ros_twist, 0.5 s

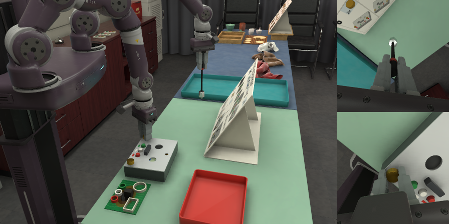R 304 34 867, 0 0 -100, 74 -67 0, 21. L 496 358 1038, 0 0 -100, -89 -45 0, 13. Base. Camera 558 -917 1451, -15 88 -45, 99 15 -3

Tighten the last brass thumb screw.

right_twist: {linear: {x: -0.001, y: 0.000, z: -0.002}, angular: {x: 0.01, y: 0.00, z: -2.24}}
right_gripper: {position: 0.000}
left_twist: {linear: {x: 0.000, y: 0.000, z: 0.000}, angular: {x: 0.00, y: 0.00, z: 0.00}}
left_gripper: {position: 0.000}
cmd_vel: {linear: {x: 0.000, y: 0.000}, angular: {z: 0.000}}
